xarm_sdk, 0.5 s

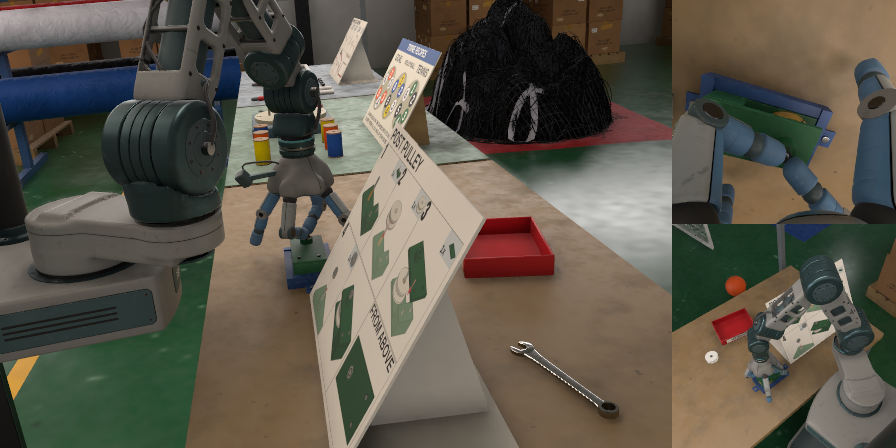R 397 132 41, 0 1 -100, 61 79 1, 5, tips 0 -11 128, 99 0 156, 0 12 127, -98 0 156. Base. Camera 176 -928 471, 24 91 -35, 96 -28 -8
arm.set_servo_cartesian([396.9, 132.2, 40.9, 179.7, -0.3, 142.2])
arm.set_gripper_position(25)
arm.move_thumb(0.0, -11.4, 127.5)
arm.move_index(98.6, 0.0, 155.5)
arm.move_middle(0.0, 12.3, 127.4)
arm.move_ring(-98.3, 0.0, 155.5)
base.move(0.0, 0.0, 0.0)

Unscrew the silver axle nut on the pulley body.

arm.set_servo_cartesian([396.9, 132.0, 41.1, 179.9, -0.2, 204.0])
arm.set_gripper_position(0)
arm.move_thumb(0.0, -8.6, 125.5)
arm.move_index(98.3, 0.0, 155.8)
arm.move_middle(0.0, 7.3, 123.4)
arm.move_ring(-97.7, 0.0, 155.8)
